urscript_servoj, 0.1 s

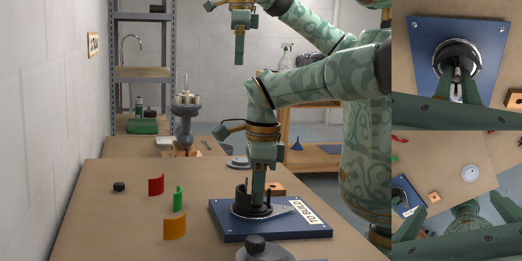R joints 134 11 -96 83 -96 118 -147, 441 -11 310, 0 0 -100, 0 -100 0, 110. L joints 121 66 -123 126 115 -89 87, 394 299 55, 1 0 -100, 6 -100 0, 17. Torso joints 298. Base. Camera 450 1119 375, 9 -97 -22, -100 -9 2
servoj([2.3360, 0.1980, -1.6678, 1.4564, -1.6695, 2.0530, -2.5741]) # right
rq_move(0) # right
servoj([2.1188, 1.1550, -2.1532, 2.2002, 2.0119, -1.5448, 1.5150]) # left
rq_move(215) # left
set_torso([0.298])
set_base([0.000, 0.000, 0.0000])

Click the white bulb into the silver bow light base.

servoj([2.3374, 0.1929, -1.6707, 1.4447, -1.6696, 2.0567, -2.5831]) # right
servoj([2.0874, 1.1502, -2.1592, 2.1880, 1.9829, -1.5144, 1.5012]) # left
rq_move(235) # left
set_torso([0.297])
set_base([0.000, 0.000, -0.0005])
